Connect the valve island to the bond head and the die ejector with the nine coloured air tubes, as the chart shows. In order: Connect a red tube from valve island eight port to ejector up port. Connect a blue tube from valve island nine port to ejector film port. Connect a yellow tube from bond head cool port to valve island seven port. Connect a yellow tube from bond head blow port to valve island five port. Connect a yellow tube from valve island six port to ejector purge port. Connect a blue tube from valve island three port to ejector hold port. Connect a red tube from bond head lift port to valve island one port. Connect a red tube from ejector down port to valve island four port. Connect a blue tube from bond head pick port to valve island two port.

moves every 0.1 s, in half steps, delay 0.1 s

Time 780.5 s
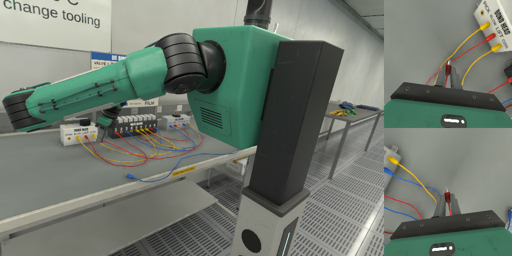C517 R534595579503594534600500490013e619509559 L405595480466594501505501600013e399540387

R421498564500458500500 L536502631502542501500e523506609
R416496555500458500500 L547502627502542501500e528502606
R408496543502458501500 L558502623503540500500e534502605
R405500524502458501500 L566502620503540500500e541502603
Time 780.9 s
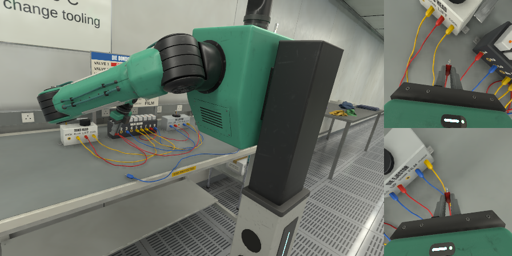C517 R514595594491594533597500525013e604508563 L415596512468594513539501592013e406540416

R405504506502458501500 L573504615502540501500e548500601
R419512499500458500500 L566512604502542501500e548500588
R445524503500460500500 L552522590503542500500e544502569
R468530507502464501500 L529532564501536498500
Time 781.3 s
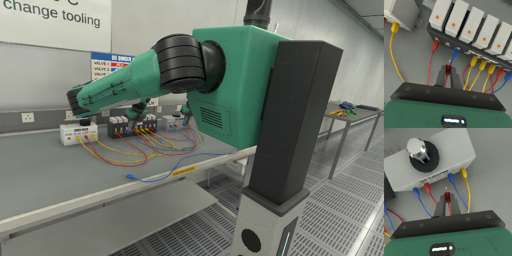C517 R497598597482594529584500554013e591511564 L428599536473594522565501576013e415540435

R482528508502474501500 L506536536501528498500
R492518503500484500500 L495530515503520500500
R496506499 L494514500
hold
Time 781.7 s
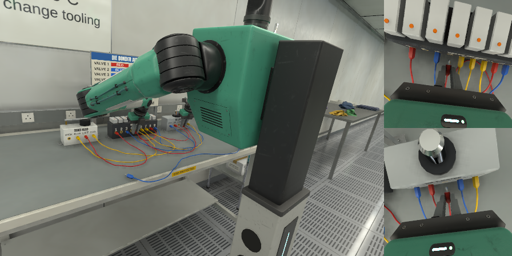C517 R494603598478594526576500565013e589513564 L429605541477594526576500565013e418541437

hold
L500500497
hold
hold
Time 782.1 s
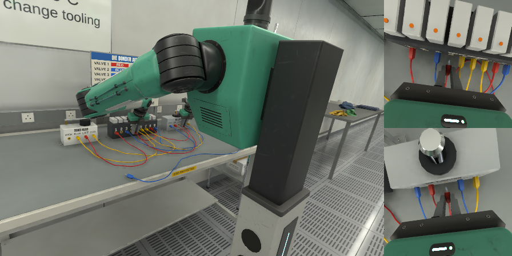C517 R494603598478594527576500565013e589513564 L429605541477594526576500565013e417542437

R500496494
L498498496
hold
hold
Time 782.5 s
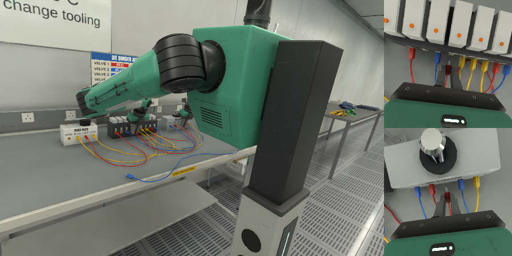C517 R494602598478594527576500565013e589513564 L429605541477594526576500565013e417542437

hold
R495498506 L496498505500502500500
R488498514 L490498512
R485498514 L488496514500502500500
R488498511 L491498511
